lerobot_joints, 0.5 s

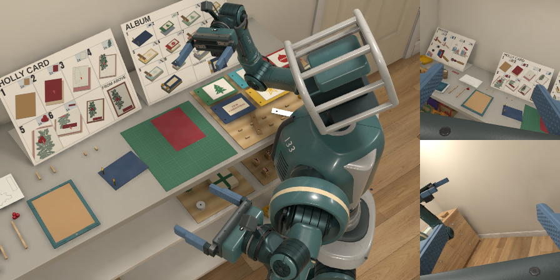R joints 49 31 -1 122 -76 75 7, 392 -109 1292, 20 98 -7, 94 -22 -28, 110. L joints 8 60 78 138 -76 87 18, 272 359 1326, 93 -35 -7, -35 -94 1, 110. Torso joints 413. Base. Camera 100 991 2287, 15 -64 -75, -97 -24 1
{"right_j1.pos": 49.0, "right_j2.pos": 31.3, "right_j3.pos": -1.2, "right_j4.pos": 121.7, "right_j5.pos": -76.0, "right_j6.pos": 74.7, "right_j7.pos": 6.6, "right_grip.pos": 100, "left_j1.pos": 7.8, "left_j2.pos": 59.5, "left_j3.pos": 78.2, "left_j4.pos": 138.2, "left_j5.pos": -75.6, "left_j6.pos": 87.2, "left_j7.pos": 17.5, "left_grip.pos": 100, "t1.pos": 413.1, "forward.pos": 0.0, "left.pos": 0.0, "turn_left.pos": 0.0}

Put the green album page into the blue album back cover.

{"right_j1.pos": 38.3, "right_j2.pos": 35.2, "right_j3.pos": 4.5, "right_j4.pos": 112.9, "right_j5.pos": -77.7, "right_j6.pos": 76.5, "right_j7.pos": -9.9, "right_grip.pos": 100, "left_j1.pos": 7.9, "left_j2.pos": 59.6, "left_j3.pos": 78.2, "left_j4.pos": 138.2, "left_j5.pos": -75.6, "left_j6.pos": 87.2, "left_j7.pos": 17.6, "left_grip.pos": 100, "t1.pos": 413.0, "forward.pos": -0.1, "left.pos": -0.1, "turn_left.pos": 0.0}
